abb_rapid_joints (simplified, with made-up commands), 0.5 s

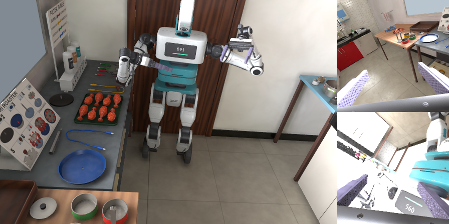R joints 49 19 -6 103 -64 113 -56, 351 -82 1120, -40 83 -39, -79 -53 -32, 128. L joints 9 71 62 142 -79 89 17, 352 305 1228, 87 -31 -38, -40 -89 -19, 128. Torso joints 331. Base. Camera 1743 -9 1793, -82 -1 -58, -8 99 10
T_ROB_R: MoveAbsJ [48.7,19.4,-6.1,102.7,-63.5,112.8,-56.1], v10, fine, tool0;
T_ROB_R: g_MoveTo 128.0;
T_ROB_L: MoveAbsJ [8.5,71.5,62.4,141.8,-78.8,89.0,16.8], v10, fine, tool0;
T_ROB_L: g_MoveTo 128.0;
Set_torso [331.2];
Set_base [0.0,0.0,0.0];

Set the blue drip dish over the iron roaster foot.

T_ROB_R: MoveAbsJ [48.7,19.4,-6.1,102.5,-63.6,112.9,-56.2], v150, fine, tool0;
T_ROB_L: MoveAbsJ [8.4,71.6,62.1,141.8,-79.0,88.7,16.8], v150, fine, tool0;
Set_base [69.4,0.0,0.0];
